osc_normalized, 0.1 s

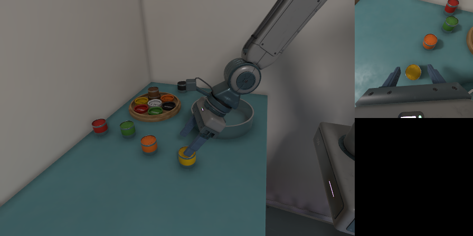R 549 183 941, 52 27 -81, 47 -88 1, 72. Base. Camera 402 565 1294, 34 -76 -55, -92 -38 -5

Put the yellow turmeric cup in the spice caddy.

[0.000, 0.000, 0.000, 0.000, 0.000, 0.000, -0.31, 0.000, 0.000, 0.000]
